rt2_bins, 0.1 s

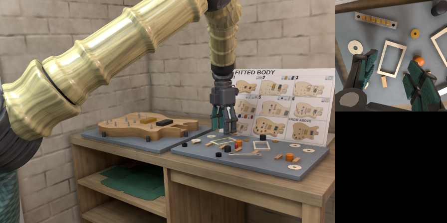R 807 -399 957, 0 1 -100, -56 -83 -1, 64. Camera -277 -815 1257, 84 51 -20, 50 -86 -6

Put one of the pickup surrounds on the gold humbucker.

0 128 128 126 128 128 128 110
